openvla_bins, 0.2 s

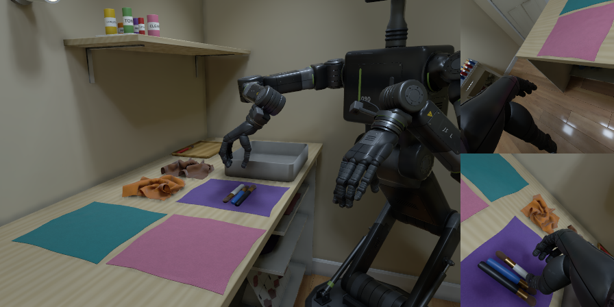R 18 32 1060, 2 97 23, -97 -4 25, 34, tips 15 22 124, 21 72 125, 4 71 125, -13 72 122, -27 74 110. L 273 85 721, 2 97 24, 85 -15 51, 96, tips 15 12 123, 21 -106 124, 4 -106 125, -13 -107 122, -28 -104 102. Base. Camera 1191, -2 -97 -24

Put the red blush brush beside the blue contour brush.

120 115 148 127 128 130 91 128 128 128 128 128 128 128 128 128 128 128 128 128 128 128 128 128 128 128 128 128 255 128 128 128 128 128 128 128 128 128 128 128 128 128 128 128 128 128 128
